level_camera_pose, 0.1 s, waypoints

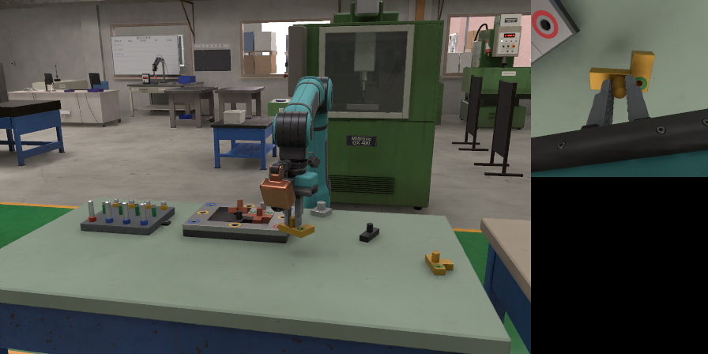R 62 385 1040, 0 100 0, 88 0 -47, 17. Camera 1331, 0 26 97, 100 1 0
R516596510500600500588500453017

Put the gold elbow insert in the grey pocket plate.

R503593529500600500598500478011
